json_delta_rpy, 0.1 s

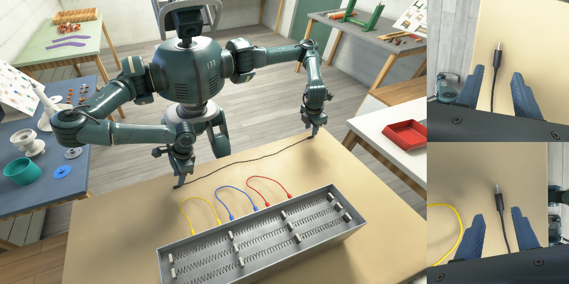R 367 -162 63, 3 -26 -97, -99 -13 0, 35. L 326 453 65, 0 26 -97, 100 -2 0, 36. Base. Camera 814 -159 696, -66 20 -73, 33 94 -3

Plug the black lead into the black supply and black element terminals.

{"right": {"position": {"x": -0.2, "y": -0.8, "z": -2.2}, "rotation": {"roll": 0.0, "pitch": 0.0, "yaw": -0.6}}, "left": {"position": {"x": 0.0, "y": 1.1, "z": -2.8}, "rotation": {"roll": 0.3, "pitch": -0.1, "yaw": 1.1}}}
